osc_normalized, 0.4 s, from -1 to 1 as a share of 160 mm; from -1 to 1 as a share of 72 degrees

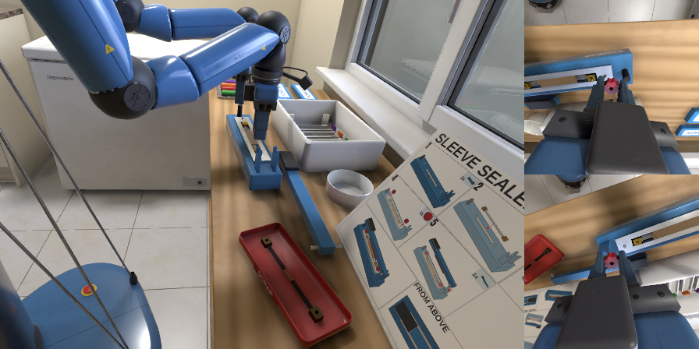R 519 -138 933, -1 0 -100, 49 87 -1, 27. L 625 131 910, 0 1 -100, 61 79 0, 27. Base. Camera 114 -689 1255, 52 66 -54, 83 -55 11

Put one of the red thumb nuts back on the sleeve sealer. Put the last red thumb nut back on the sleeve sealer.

[0.156, 0.100, -0.202, 0.000, 0.000, 0.341, 1.00, 0.012, -0.097, -0.150, -0.004, 0.002, 0.159, 1.00, 0.000, 0.000, 0.000]
